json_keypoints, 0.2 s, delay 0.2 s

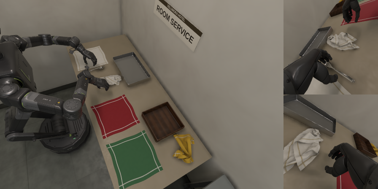R 509 -134 885, 1 8 -100, 98 -22 -1, 34, tips 15 22 124, 21 71 125, 4 71 125, -13 72 122, -27 74 109. L 490 157 900, -3 -6 -100, -79 61 -1, 56, tips 15 -12 124, 21 -82 125, 4 -84 125, -12 -83 122, -28 -83 109. Base. Camera 403 -901 1875, 31 47 -82, 89 -45 8
{"right": {"points": [508.4, -142.8, 1004.9, 483.2, -127.8, 885.5, 535.6, -139.7, 885.0], "thumb": [14.9, 22.5, 124.1], "index": [21.0, 71.4, 125.2], "middle": [3.8, 71.1, 125.0], "ring": [-12.5, 71.7, 121.6], "little": [-27.3, 74.1, 108.9]}, "left": {"points": [493.5, 164.0, 1019.3, 459.6, 180.0, 899.1, 519.8, 133.4, 900.0], "thumb": [15.3, -11.8, 124.1], "index": [20.7, -82.2, 125.1], "middle": [3.9, -83.6, 125.1], "ring": [-12.5, -83.4, 121.8], "little": [-27.8, -83.1, 109.3]}, "base": [0.0, 0.0, 0.000]}

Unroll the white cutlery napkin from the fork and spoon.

{"right": {"points": [507.0, -95.8, 987.0, 482.0, -81.7, 867.4, 532.5, -100.4, 866.8], "thumb": [15.1, 22.1, 124.2], "index": [21.0, 71.5, 125.1], "middle": [3.8, 71.0, 125.0], "ring": [-12.5, 71.5, 121.6]}, "left": {"points": [479.0, 182.5, 1017.9, 444.1, 185.4, 898.2, 505.6, 156.8, 898.8], "thumb": [15.3, -17.1, 124.0], "index": [20.7, -76.7, 125.1], "middle": [3.9, -78.5, 125.1], "ring": [-12.5, -77.2, 121.8], "little": [-27.8, -80.6, 109.3]}, "base": [0.0, -0.1, 0.000]}
